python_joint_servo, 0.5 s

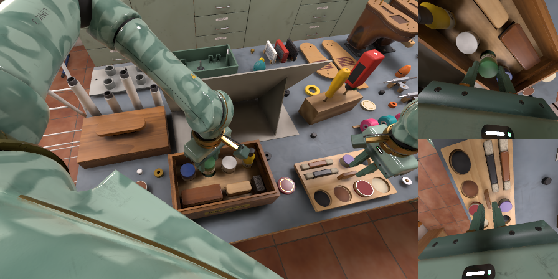R joints 70 33 -75 85 102 -107 -50, 518 -184 86, 0 1 -100, 72 69 0, 18. L joints 100 39 -126 127 92 -73 8, 329 169 77, -2 1 -100, -97 25 2, 41. Torso joints 352. Base. Head 32 57. Camera 121 36 574, 46 28 -84, 52 -85 0
right.servo_j([1.215, 0.571, -1.303, 1.484, 1.784, -1.865, -0.875])
right.gripper.move(0.018)
left.servo_j([1.739, 0.676, -2.199, 2.224, 1.598, -1.279, 0.144])
left.gripper.move(0.041)
torso.move(0.352)
base.move(0.000, 0.000, 0.000)
head.move(0.550, 1.000)

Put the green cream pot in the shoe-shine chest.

left.servo_j([1.709, 0.659, -2.201, 2.202, 1.570, -1.269, 0.151])
left.gripper.move(0.035)
